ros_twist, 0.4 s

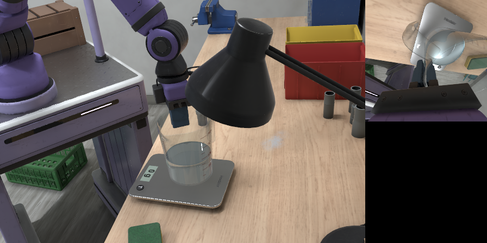R 755 173 145, 7 -2 -100, 94 -33 7, 7. Camera 1494 -216 623, -76 41 -50, 53 84 -12

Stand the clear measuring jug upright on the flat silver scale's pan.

twist: {linear: {x: 0.000, y: -0.007, z: -0.002}, angular: {x: 0.00, y: 0.00, z: 0.00}}
gripper: {position: 0.000}
